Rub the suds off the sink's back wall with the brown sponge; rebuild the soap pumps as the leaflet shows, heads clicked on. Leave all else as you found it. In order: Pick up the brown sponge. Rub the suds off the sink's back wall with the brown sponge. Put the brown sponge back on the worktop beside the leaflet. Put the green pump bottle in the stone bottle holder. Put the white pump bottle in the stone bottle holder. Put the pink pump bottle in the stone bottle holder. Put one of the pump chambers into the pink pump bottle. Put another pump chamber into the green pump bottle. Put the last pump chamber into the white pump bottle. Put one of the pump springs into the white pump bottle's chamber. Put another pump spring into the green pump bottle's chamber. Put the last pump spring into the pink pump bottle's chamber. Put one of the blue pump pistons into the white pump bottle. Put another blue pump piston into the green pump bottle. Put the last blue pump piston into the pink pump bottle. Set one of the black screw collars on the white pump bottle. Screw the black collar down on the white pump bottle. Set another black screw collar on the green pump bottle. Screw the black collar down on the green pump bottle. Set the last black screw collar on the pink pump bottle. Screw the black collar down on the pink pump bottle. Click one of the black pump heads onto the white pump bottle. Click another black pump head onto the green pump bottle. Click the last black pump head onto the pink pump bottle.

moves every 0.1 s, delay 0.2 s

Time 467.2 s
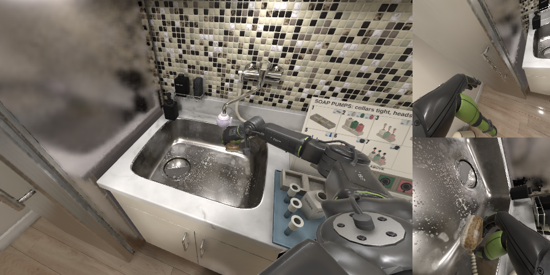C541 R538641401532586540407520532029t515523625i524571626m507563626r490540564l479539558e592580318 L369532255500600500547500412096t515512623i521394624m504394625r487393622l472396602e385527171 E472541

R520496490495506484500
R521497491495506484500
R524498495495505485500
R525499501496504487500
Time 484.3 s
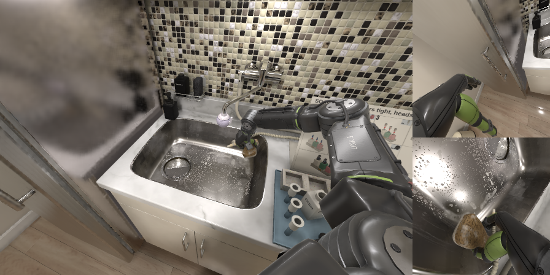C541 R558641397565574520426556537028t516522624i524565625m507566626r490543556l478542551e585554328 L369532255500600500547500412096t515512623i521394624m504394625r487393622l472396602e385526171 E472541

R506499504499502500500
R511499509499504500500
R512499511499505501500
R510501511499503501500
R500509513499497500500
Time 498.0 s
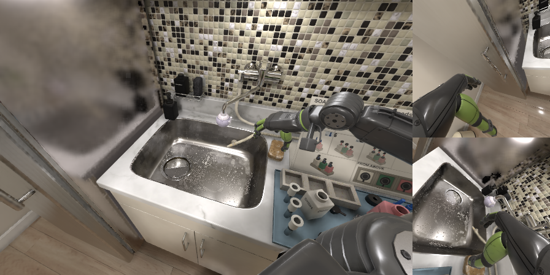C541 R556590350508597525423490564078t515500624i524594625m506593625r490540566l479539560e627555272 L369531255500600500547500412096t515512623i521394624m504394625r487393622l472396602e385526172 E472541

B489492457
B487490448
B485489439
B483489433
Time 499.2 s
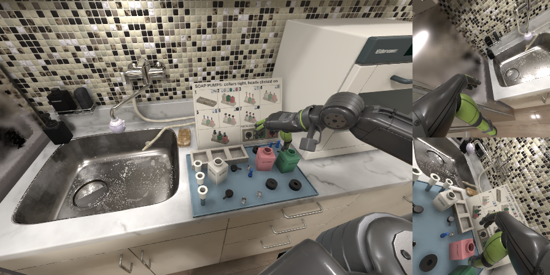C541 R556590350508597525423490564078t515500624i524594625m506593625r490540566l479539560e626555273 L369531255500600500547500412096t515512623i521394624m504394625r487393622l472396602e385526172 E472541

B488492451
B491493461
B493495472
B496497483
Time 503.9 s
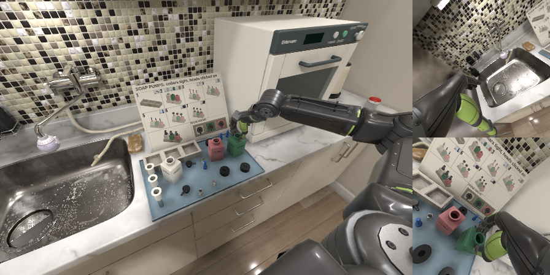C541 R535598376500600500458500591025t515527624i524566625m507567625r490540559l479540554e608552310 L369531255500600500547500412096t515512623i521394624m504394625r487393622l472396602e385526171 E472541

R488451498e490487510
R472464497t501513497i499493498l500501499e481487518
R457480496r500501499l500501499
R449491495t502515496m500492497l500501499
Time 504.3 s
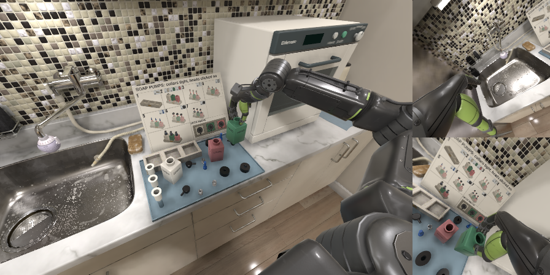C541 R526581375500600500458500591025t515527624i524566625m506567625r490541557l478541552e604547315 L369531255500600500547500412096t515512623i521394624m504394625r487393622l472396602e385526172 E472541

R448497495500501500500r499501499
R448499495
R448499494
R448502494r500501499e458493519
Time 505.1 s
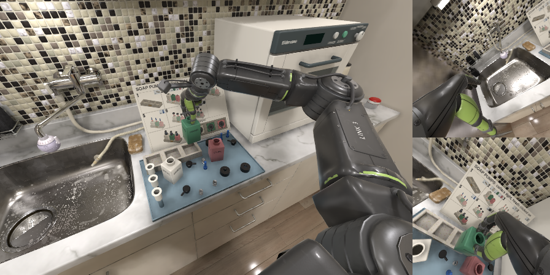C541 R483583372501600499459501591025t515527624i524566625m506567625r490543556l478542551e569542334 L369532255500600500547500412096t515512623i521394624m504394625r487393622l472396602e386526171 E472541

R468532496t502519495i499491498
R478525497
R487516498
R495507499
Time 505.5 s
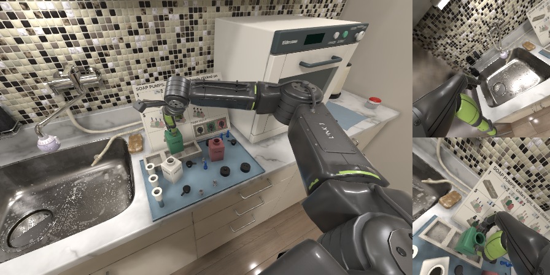C541 R468596370501600499459501591025t515527624i524566625m506567625r490543556l478542551e556548337 L369532255500600500547500412096t515512623i521394624m504394625r487393622l472396602e386526171 E472541

Rt501512497i499493498m500493498
hold
hold
hold
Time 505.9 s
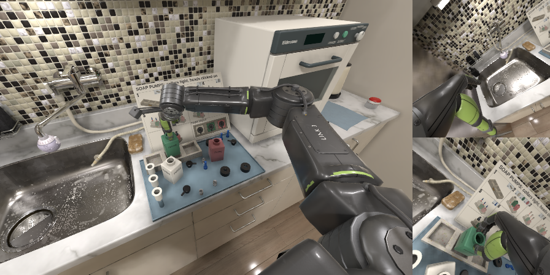C541 R466599370501600500459501591025t515527624i524566625m507567625r490543556l478542551e554549337 L369532255500600500547500412096t515512623i521394624m504394625r487393622l472396602e386526171 E472541

hold
hold
R502499500
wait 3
R502500499501503500500e497496500
R503502498501505499500
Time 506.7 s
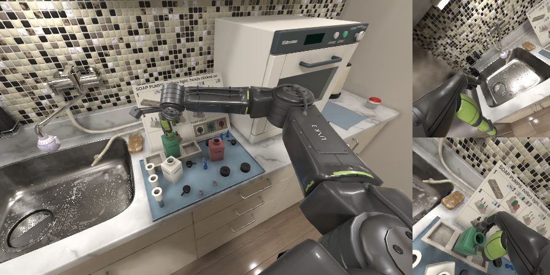C541 R466599370501600500459501591025t515527624i524566625m507567625r490543556l478542551e554549337 L369532255500600500547500412096t515512623i521394624m504394625r487393622l472396602e386526171 E472541

R502503498
R502506499500501500500
R502508499
R502510499
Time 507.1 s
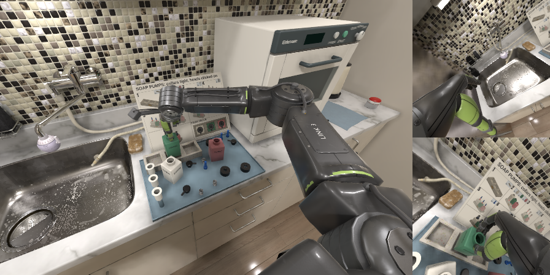C541 R467601370501600501463500593025t515527624i524566625m507567625r490543556l478542551e553549337 L369532255500600500547500412096t515512623i521394624m504394625r487393622l472396602e386526171 E472541

R501510500
R501509500
R501505499
hold
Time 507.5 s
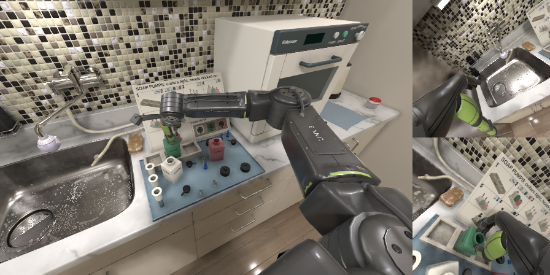C541 R467605369501600500463500593025t515527624i524566625m507567625r490543556l478542551e553551337 L369532255500600500547500412096t515512623i521394624m504394625r487393622l472396602e386526171 E472541

hold
R502499500
hold
hold
Rt501506499i499497499m500496499
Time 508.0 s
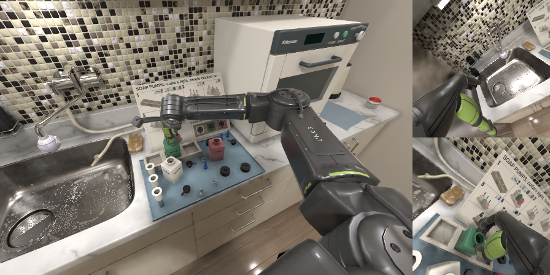C541 R467606370501600500463500593026t515526624i524567626m507567626r490543556l478542551e553551337 L369532255500600500547500412096t515512623i521394624m504394625r487393622l472396602e386526171 E472541

Rt500501500i500500501m500499500
Rt500498500i500502500m500502500
Rt500496500i500504500m500504500
Rt500490499i500511499m500511499r500499502l500499501
Rt500490500m500509500r500500504l500500503
Rt500494500i500506500r500499504l500499503
Rr500497504l501498506
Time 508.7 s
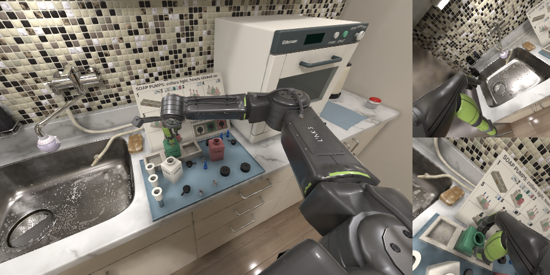C541 R467606370501600500463500593047t515516624i524577625m507578625r490543559l478541553e553551337 L369532255500600500547500412096t515512623i521394624m504394625r487393622l472396602e386526171 E472541

R501495498r500498504
R501488497r500498504l500500503
R502484490500497500500t500499500i500501500m500501500r500500502l500500502
R504485477500491500500r500500502
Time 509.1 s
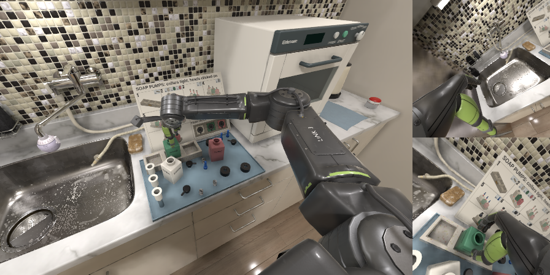C541 R467603369501600501463500593048t515515624i524578625m507578625r490540563l478539558e553550337 L369532255500600500547500412096t515512623i521394624m504394625r487393622l472396602e386526171 E472541

R506490471500486500500r500500502
R506495472499484501500r500500502e517496498
R505501473499483501500
R505506472499483500500
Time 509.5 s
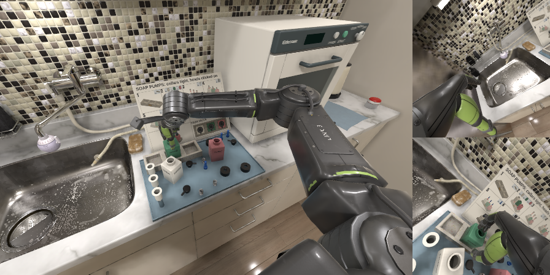C541 R469599357500600501444500583049t515515624i524579625m507579625r490540566l478539559e560548336 L369532255500600500547500412096t515512623i521394624m504394625r487393622l472396602e386526171 E472541

R505508473499486500500
R504506478499491501500
R503504486500496500500
R502501494500499500500
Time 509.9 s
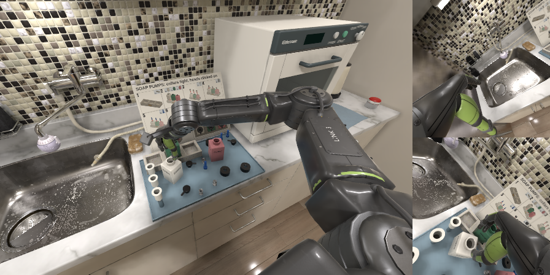C541 R470602347500600500431500572049t515515624i524579625m507579625r490540566l478539559e565550335 L369532255500600500547500412096t515512623i521394624m504394625r487393622l472396602e386526171 E472541

R501500498
hold
hold
hold
R502505500
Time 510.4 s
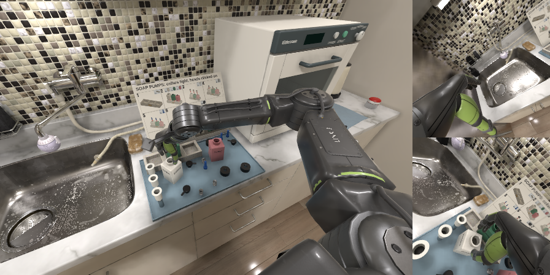C541 R470603345500600500430500571049t515515624i524579625m507579625r490540566l478539559e565551335 L369532255500600500547500412096t515512623i521394624m504394625r487393622l472396602e386526171 E472541

R502511501t500506500i500494500m499494500
R502514501t500512500i500488500m499488500
R502513500t500512500i500488500m500488500
R502507500t500511500i500494500m500494500
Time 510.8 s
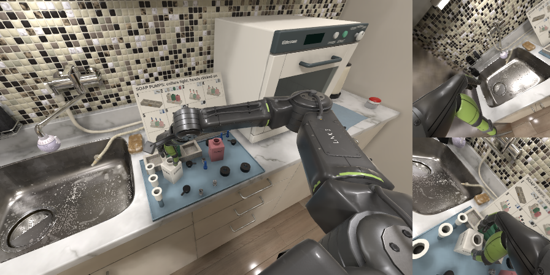C541 R470607346500600500430500571038t515520624i524573626m506573626r490540566l478539559e565553335 L369532255500600500547500412096t515512623i521394624m504394625r487393622l472396602e386526171 E472541

R501501500t500503500i500495500m500497500
Rt500502499i499497499m500497499
Rt501510497i499494498m500494497r500500498l501500498
Rt502518494i498491497m500491496r500500497
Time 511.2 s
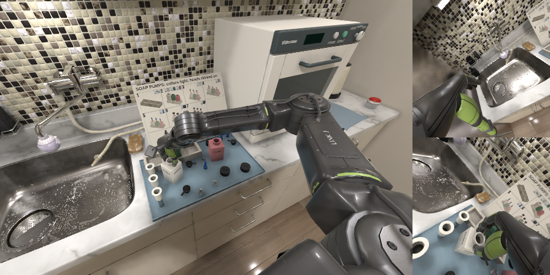C541 R470609346500600500430500571027t515525624i524566625m506567625r490540566l478539559e565554336 L369532255500600500547500412096t515512623i521394624m504394625r487393622l472396602e386526172 E472541

R502499499t502519495r500500497l501500497
R502492499500501500500t501519494i499491497m500491497r500500497
R501483500500503500500t501518495i499490498r500500497l501500498e498489500 Le500500500
R500468500500505500500r500500497l500500498e496483501
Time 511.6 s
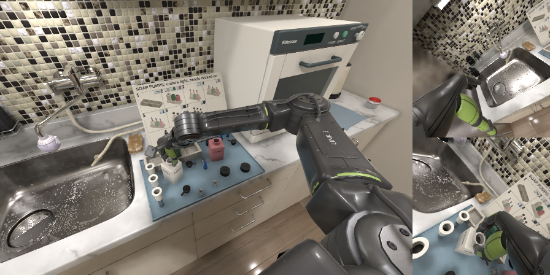C541 R470607346500600500431500572024t515527624i524565625m506566625r490540562l479539556e565553335 L369532255500600500547500412096t515512623i521394624m504394625r487393622l472396602e386526171 E472541

R500456499500507500500m499490497r500500497l500500498e494477500
R498451501500509500500
R495453503500511500500r500501497l500501498
R482460513500513500500
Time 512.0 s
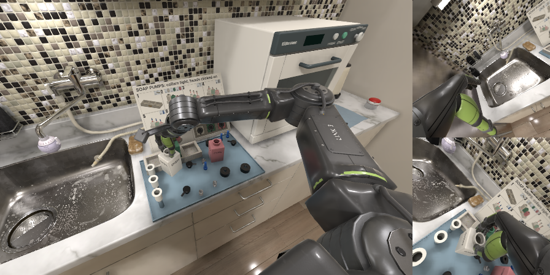C541 R469588346500600500440500580024t515527624i524565626m506566625r490540559l479540554e563544335 L369531255500600500547500412096t515512623i521394624m504394625r487393622l472396602e386526171 E472541

R470478521500515500500
R465500524500515500500t502519495m500491497r500501499l500501499e454494500
R467518523500514500500
R475531518501512500500
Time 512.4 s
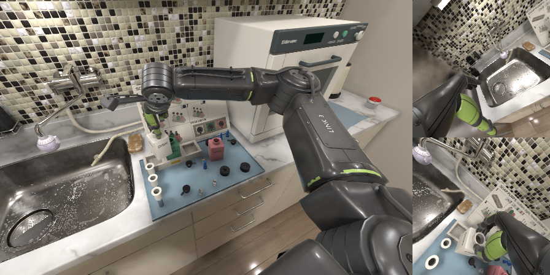C541 R456583355501600499459501591024t515527624i524565626m506566625r490541557l478541552e547538336 L369531255500600500547500412096t515512623i521394624m504394625r487393622l472396602e386526171 E472541

R484538512501509500500r499501499l500501499
R492532507501506501500
R496520504501504501500
R499509501r500502499
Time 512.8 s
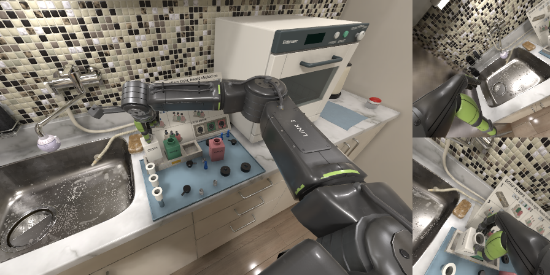C541 R449596360501600499470501595024t515527624i524565626m506566625r490542556l478542551e535545335 L369531255500600500547500412096t515512623i521394624m504394625r487393622l472396602e386526171 E472541

hold
hold
hold
hold
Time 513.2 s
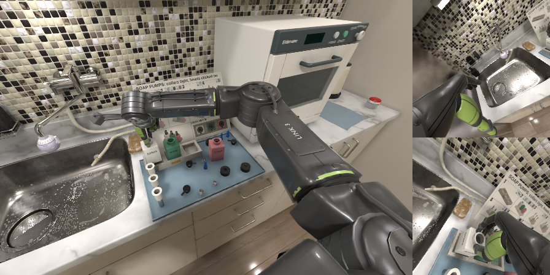C541 R449598361500600500472500596024t515527624i524565626m506566625r490543555l478542551e534547335 L369531255500600500547500412096t515512623i521394624m504394625r487393622l472396602e386526171 E472541

R502502500501501501500
R503504500501502502500
R503505500501502502500
R502505500
R501508500
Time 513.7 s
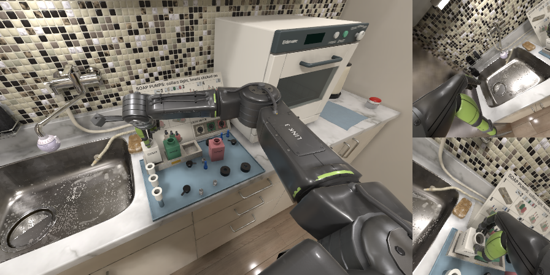C541 R449600361498600501474498597024t515527624i524565626m506566625r490543555l478542551e535548336 L369531255500600500547500412096t515512623i521394624m504394625r487393622l472396602e386526171 E472541

R501510499
R501510499e500504500
R502509499e499503500
R502505500e500502500
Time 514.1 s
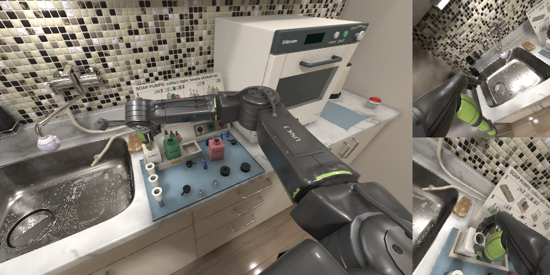C541 R449605361498600501474498597024t515527624i524565626m506566625r490543555l478542551e535550336 L369532255500600500547500412096t515512623i521394624m504394625r487393622l472396602e386526171 E472541

Re499500500 Le501500500
hold
hold
R501499500
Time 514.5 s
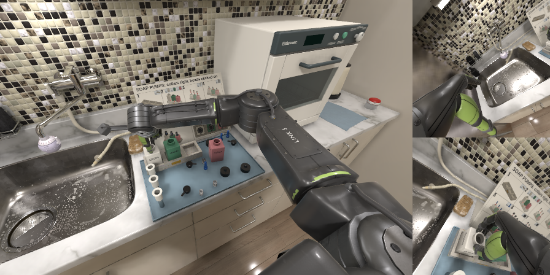C541 R449606361498600501474498597024t515527624i524565626m506566625r490543555l478542551e535550336 L369532255500600500547500412096t515512623i521394624m504394625r487393622l472396602e386526171 E472541

hold
hold
hold
Rt502516496i498491497m500492497
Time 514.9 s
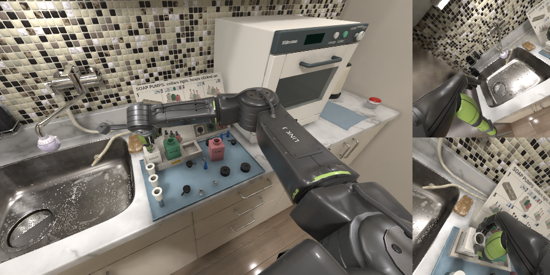C541 R449606361498600501474498597026t515526624i524566626m506567626r490543555l478542551e534550336 L369532255500600500547500412096t515512623i521394624m504394625r487393622l472396602e386526171 E472541

Rt501507499i499496499m500497499
Rt500499500i500501500m500501500
Rt500497500i500503500m500503500
Rt500496500i500505500m500505500
Rt500489500i500513500m500512500r500498504l501498502
Rt500488500i500510500m500509500l500499502
Rt500489500r500498507l500499504
Rt500498500r500500504l500499503
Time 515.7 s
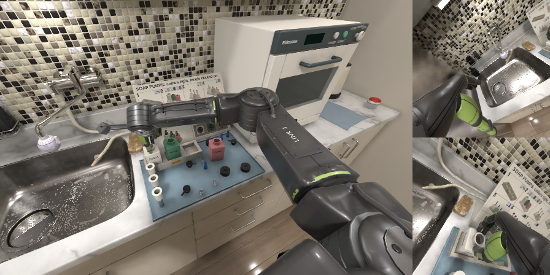C541 R449606361498600501474498597046t515516624i524577626m506577626r490542558l478541552e534550336 L369532255500600500547500412096t515512623i521394624m504394625r487393622l472396602e386526171 E472541

Rt500502500r500500504l501497504
Rr500500502l501498503
R502494500t500502500r500500502l501499503
R504488500t501500500i500501500m501502500r500500502
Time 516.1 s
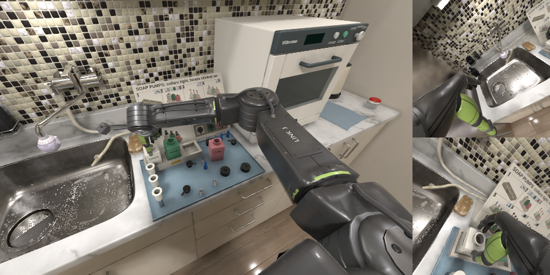C541 R449606361498600501474498597049t515514624i524578626m506578625r490541563l479539556e534550336 L369532255500600500547500412096t515512623i521394624m504394625r487393622l472396602e386526171 E472541

R517485502t500499500
R532486505m500501500r500499501l500501501
R543489507499501500500
R548493508e543494501
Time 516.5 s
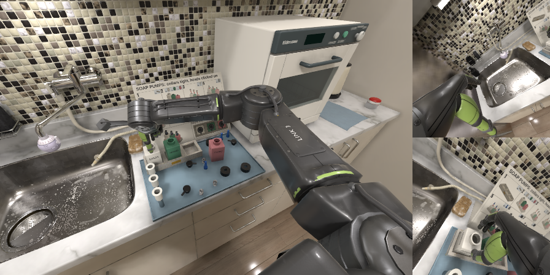C541 R456601362498600502474498597050t515514624i524579626m507580625r490541566l479539559e542548337 L369532255501600500547500412096t515512623i521394624m504394625r487393622l472396602e386526171 E472541

R549497508
R548499508
R548501508499500499500
R548502508
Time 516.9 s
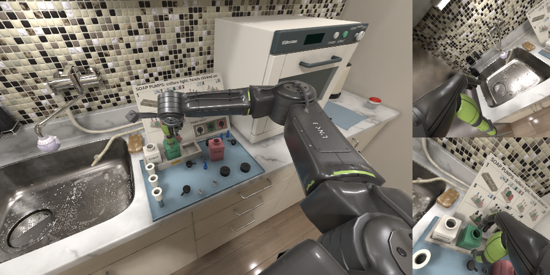C541 R474599365498600501475499597050t515514624i524579626m506579625r490540566l479539559e562547336 L369532255500600500547500412096t515512623i521394624m504394625r487393622l472396602e386526171 E472541

R548502508500500499500e541501488
R549503508500500499500e541501485
R547504508e539503483
R544506507e535502482
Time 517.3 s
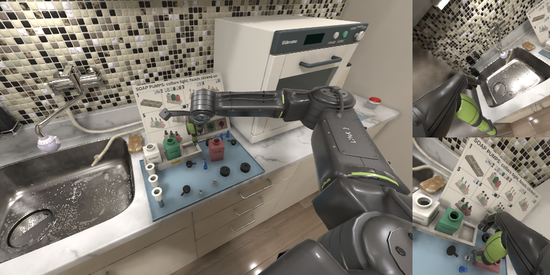C541 R498601370499600501475499597050t515514624i524579626m506579625r490540566l479539559e581549330 L369532255500600500547500412096t515512623i521394624m504394625r487393622l472396602e385527171 E472541

R534503505e524501486
R522502503500500499500e515503491
R511501501
hold
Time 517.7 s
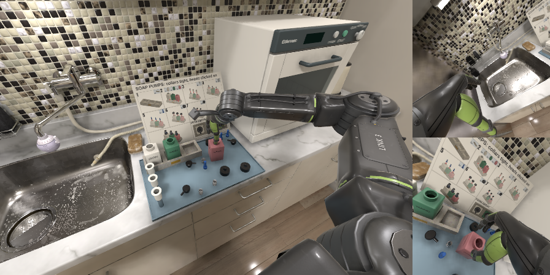C541 R512603372500600500475500597050t515514624i524579626m506579625r490540566l479539559e592549324 L369531255500600500547500412096t515512623i521394624m504394625r487393622l472396602e385526171 E472541

R500499500
hold
hold
R501505500
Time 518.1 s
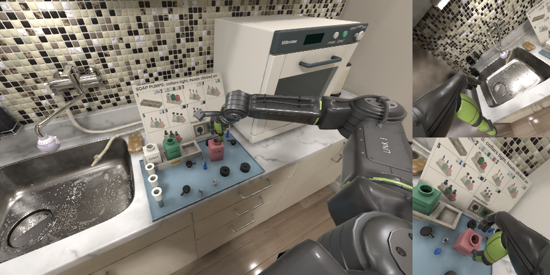C541 R513603372500600500475500597050t515514624i524579626m506579625r490540566l479539559e593550324 L369532255500600500547500412096t515512623i521394624m504394625r487393622l472396602e385526171 E472541

R500511500t500506500i500494500m500494500
R500514499t500512500i500488500m500488500
R500512499t500512500i500487500m500488500
R501506500t500511500i500494500
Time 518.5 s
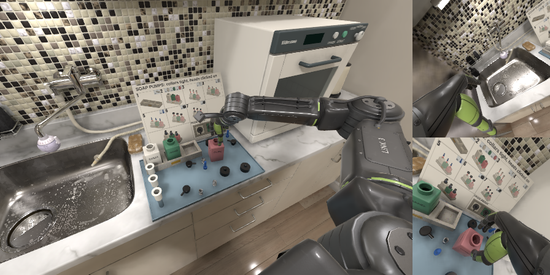C541 R513606373500600500475500597044t515517624i524576626m506576626r490540566l479539559e592551324 L369532255500600500547500412096t515512623i521394624m504394625r487393622l472396602e385526171 E472541

Rt500503500i500495500m500494500
R501500499t500503499i499497499m500498499
Rt501510497i499493498m500495498r500500498l500500498
Rt502518494i498490497m500492496r500500497
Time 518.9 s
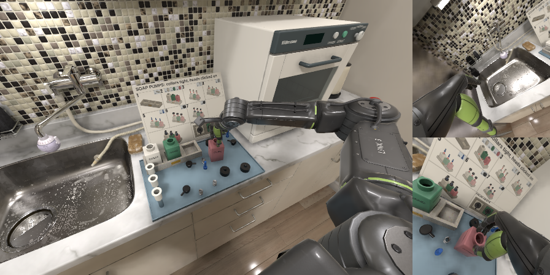C541 R513609373500600500475500597027t515525625i524566626m506567626r490540566l479539559e592552324 L369532255500600500547500412096t515512623i521394624m504394625r487393622l472396602e385526171 E472541

R501499499t502519494r500500497l501500497
R501493499500499500500t502519495i499488497m500490497r500500497
R499485500500498500500r500500497l501501498
R490475501500495500500r500500497l500500498
R480471503500492500500t502520494i498490497r500500497l500500498
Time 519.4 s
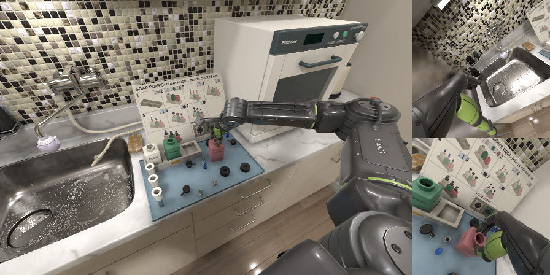C541 R512606373500600500473500596025t515526624i524565626m506566625r490540562l479540556e593551324 L369532255500600500547500412096t515512623i521394624m504394625r487393622l472396602e385526171 E472541

R467478505500491500500
R458489506500491500500r500501497l500501498e466491517
R456497507500491501500
R460500507500493500500
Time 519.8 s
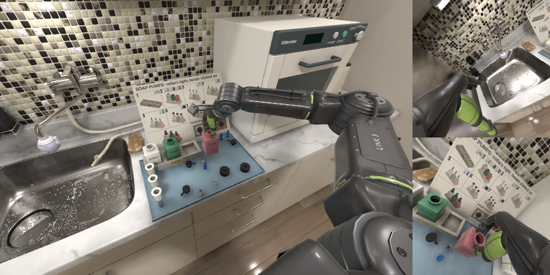C541 R501598375501600500463500593024t515526624i524565626m506566625r490540559l479540554e582547329 L369532255500600500547500412096t515512623i521394624m504394625r487393622l472396602e385526171 E472541

R471501504500495500500r499501499l500501499
R483500502
R493500501
R499499500501500501500r500502499l500501499
